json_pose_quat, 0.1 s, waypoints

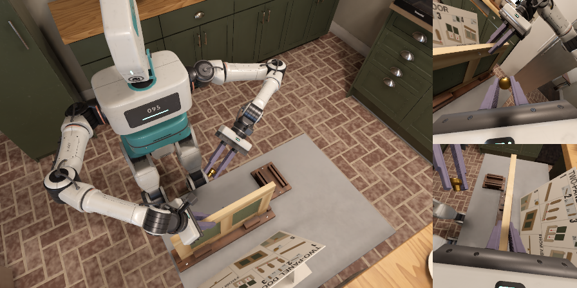R 561 13 260, -2 55 -84, 100 4 0, 19. L 412 95 285, 33 -82 -47, -54 -57 62, 30. Base. Camera 848 -90 1171, -50 24 -83, 46 89 -2
{"right": {"position": [0.561, 0.013, 0.260], "rotation": [0.206, -0.665, -0.691, -0.198], "gripper": 0.019}, "left": {"position": [0.412, 0.095, 0.285], "rotation": [0.429, 0.839, -0.176, 0.285], "gripper": 0.030}, "base": [0.000, 0.000, 0.000]}

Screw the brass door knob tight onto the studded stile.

{"right": {"position": [0.560, 0.012, 0.258], "rotation": [0.204, -0.665, -0.690, -0.198], "gripper": 0.000}, "left": {"position": [0.429, 0.096, 0.317], "rotation": [0.498, 0.794, -0.113, 0.331], "gripper": 0.000}}
